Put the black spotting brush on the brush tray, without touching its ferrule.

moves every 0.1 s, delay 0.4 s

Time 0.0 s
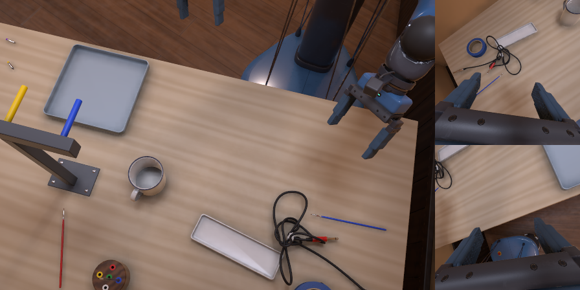C570 R489701409506587452414529542094e553667476 L567684320463579451451528582094e631665411

hold
B502498503
B507492510
B514483520
B521475529
B527469537
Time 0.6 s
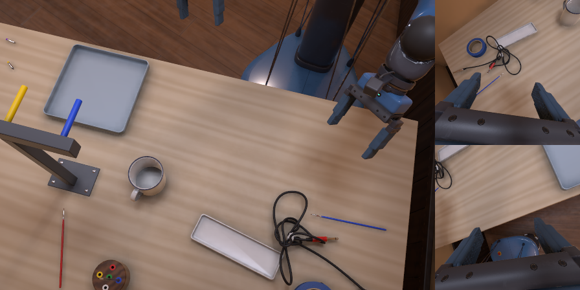C570 R489701408506587452414529542094e553667476 L567684320463579451451528582094e631665411

B532465543
B535462548
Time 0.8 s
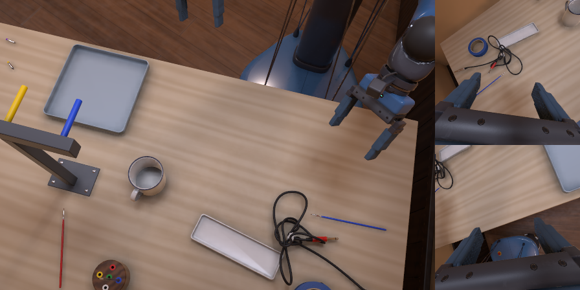C570 R488701404507587452413529539094e549667473 L568684318465579450448528581094e628665411

B537460551
B537460551
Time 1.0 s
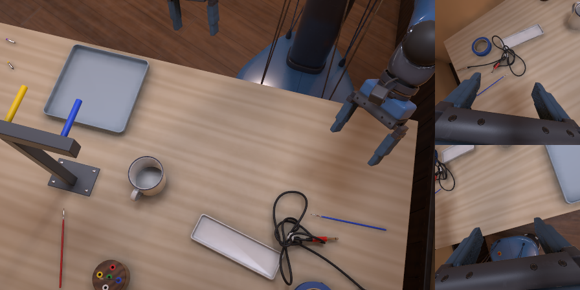C570 R485701398509587452411529536094e545667470 L568684315467579449445528579094e626665410

B535461549
B532464545
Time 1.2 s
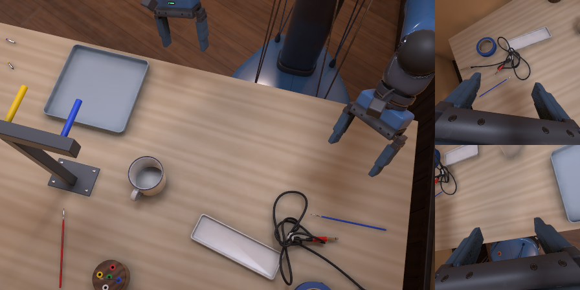C570 R478701386513587453409530529094e535667463 L567684309471579446440528575094e620665408

B528469539
B522475531
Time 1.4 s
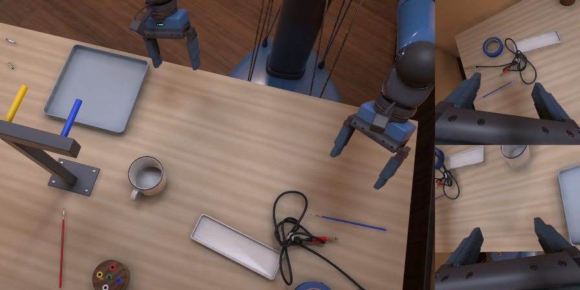C570 R474701372517587454407530522094e525667454 L569684302475579444434528570094e613665406

B515482522
B509490513
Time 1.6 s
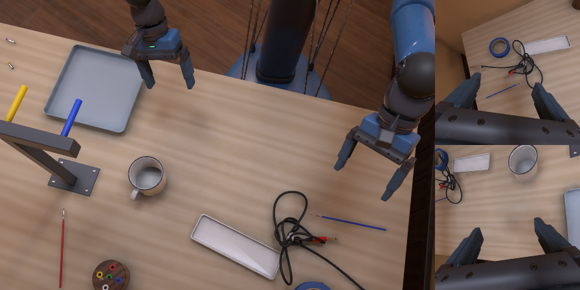C570 R471701358520587456406529515094e515667444 L570684296479579443429528565094e607665403

hold
hold
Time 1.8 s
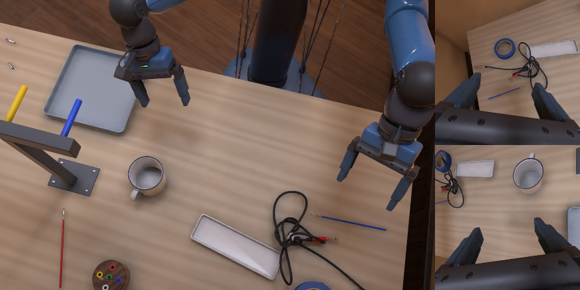C570 R468702346523587457405530509094e506667432 L572684291483579442425528560094e601665399

hold
hold
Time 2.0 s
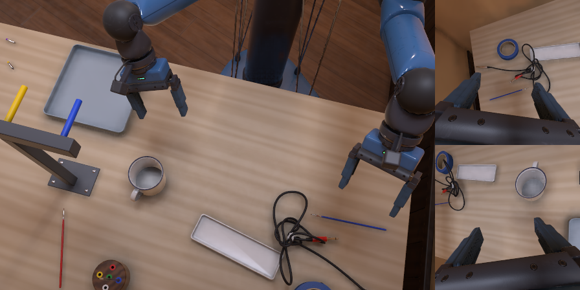C570 R468702343524587458405530507094e504667430 L572685289484579441424528559094e600665398

hold
hold
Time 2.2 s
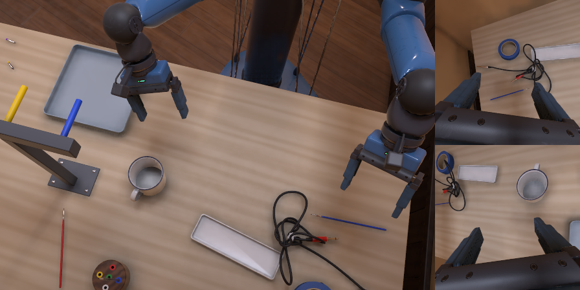C570 R469702342524587458405530507094e503667429 L573684289484579441424528558094e599665397

hold
hold
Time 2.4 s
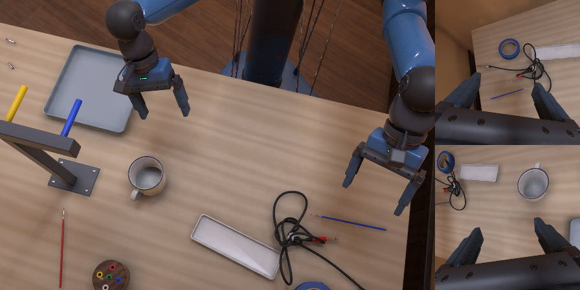C570 R470701343524587457405529507094e503667429 L574684290484579441424528558094e599665398

hold
hold
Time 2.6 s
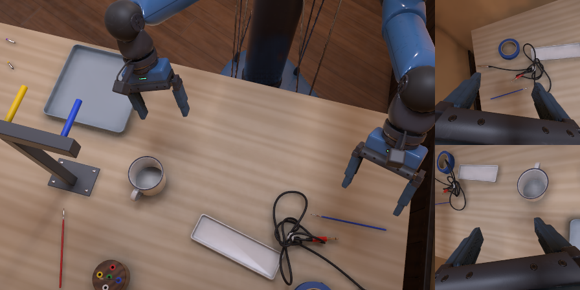C570 R469701343524587458405530507094e503667429 L573684289484579441424528558094e599665398

R500503500e500503500 L500503500e500503500
R499510500e500510500 L499510500e500510500
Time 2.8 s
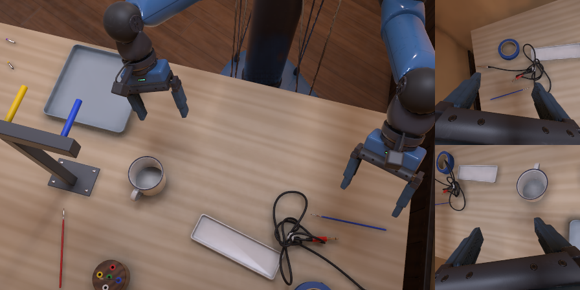C570 R469702342524587458405530507094e503667429 L573684289484579441424528558094e599665398

R500517500e500517500 L499517500e500517500
R500522500e500520500 L500522500e500521501
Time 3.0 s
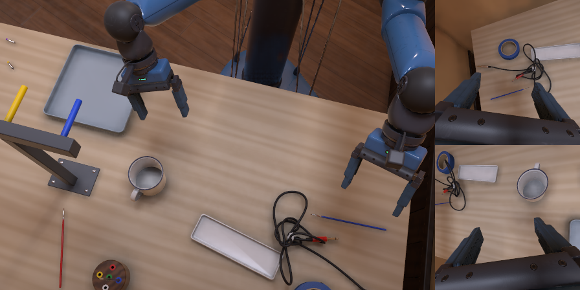C570 R469701343524587457405529507094e503667429 L573684290484579441424528558094e599665398

R500525500e501521501 L501525500e500521501
R500524500e501521501 L501525500e500521501
